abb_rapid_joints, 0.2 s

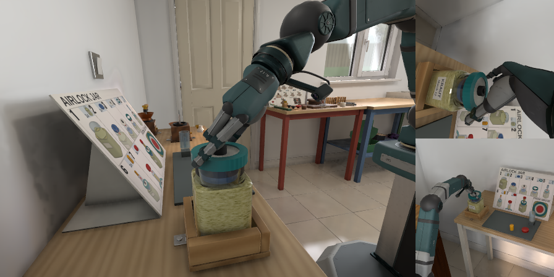R joints -14 34 73 25 -47, 765 162 163, 43 -35 -83, 64 77 1, 72, tips 16 -12 123, 15 105 124, 6 43 74. Torso joints 471. Camera 827 453 267, -15 -95 -28, -99 17 -4
MoveAbsJ [-14.1,33.6,72.9,24.6,-47.3], vmax, fine, tool0;
g_MoveTo 71.9;
Set_thumb [15.6,-12.4,122.9];
Set_index [15.3,105.4,123.7];
Set_middle [6.4,43.5,74.3];
Set_torso [471.3];

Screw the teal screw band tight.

MoveAbsJ [-14.7,30.2,83.1,10.0,-60.2], vmax, fine, tool0;
g_MoveTo 71.7;
Set_index [15.6,105.0,123.6];
Set_middle [6.4,44.0,74.1];
